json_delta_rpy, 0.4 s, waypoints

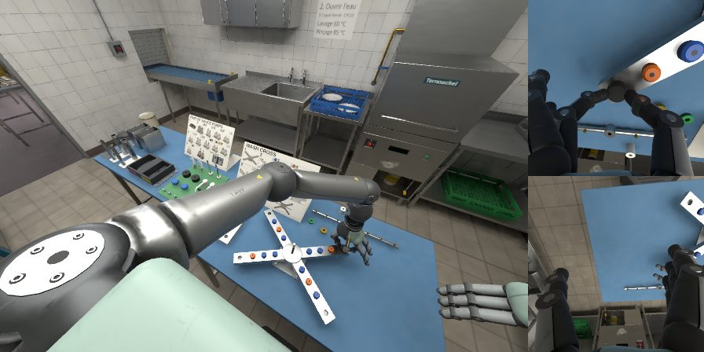R 397 -323 335, 0 0 -100, 0 100 0, 126, tips 0 -75 145, 23 74 147, 0 74 147, -23 74 147. L 567 -79 88, -1 -11 -99, 7 99 -11, 19, tips 0 20 144, 23 -87 140, 0 -16 145, -23 -89 139. Base. Head 30 43. Camera 127 40 786, 63 37 -69, 50 -86 0

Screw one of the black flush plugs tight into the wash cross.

{"right": {"position": {"x": 0.4, "y": -0.1, "z": -0.2}, "rotation": {"roll": 0.0, "pitch": -0.2, "yaw": -0.1}, "thumb": {"thumb_x": 0.0, "thumb_y": 0.1, "thumb_z": 0.0}, "index": {"index_x": 0.0, "index_y": -0.1, "index_z": 0.0}, "middle": {"middle_x": 0.0, "middle_y": -0.1, "middle_z": 0.0}, "ring": {"ring_x": 0.0, "ring_y": -0.1, "ring_z": 0.0}}, "left": {"position": {"x": 0.4, "y": -0.4, "z": -1.4}, "rotation": {"roll": 0.3, "pitch": -0.2, "yaw": -18.2}, "grip": 0.01, "thumb": {"thumb_x": 0.0, "thumb_y": -27.5, "thumb_z": -12.9}, "index": {"index_x": 0.0, "index_y": 9.4, "index_z": 5.3}, "middle": {"middle_x": 0.0, "middle_y": 34.3, "middle_z": -18.2}, "ring": {"ring_x": 0.0, "ring_y": 9.8, "ring_z": 5.5}}, "base": {"forward": -0.1, "left": -0.1, "turn_left": 0.0}}
